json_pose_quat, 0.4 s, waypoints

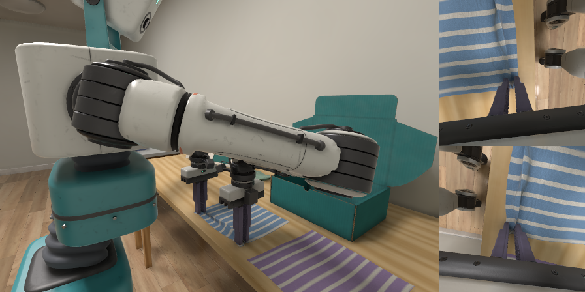R 368 -97 13, 0 0 -100, 100 8 0, 13. L 349 124 13, 0 0 -100, -100 -9 0, 13. Base. Camera 3 -558 405, 52 83 -20, 85 -53 0
{"right": {"position": [0.368, -0.097, 0.013], "rotation": [0.000, 0.677, 0.736, 0.000], "gripper": 0.013}, "left": {"position": [0.349, 0.124, 0.013], "rotation": [0.000, 0.739, -0.674, 0.002], "gripper": 0.013}, "base": [0.000, 0.000, 0.000]}

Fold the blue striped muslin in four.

{"right": {"position": [0.368, -0.098, 0.010], "rotation": [-0.001, 0.677, 0.736, -0.002], "gripper": 0.006}, "left": {"position": [0.349, 0.125, 0.011], "rotation": [0.000, 0.739, -0.674, 0.003], "gripper": 0.006}}
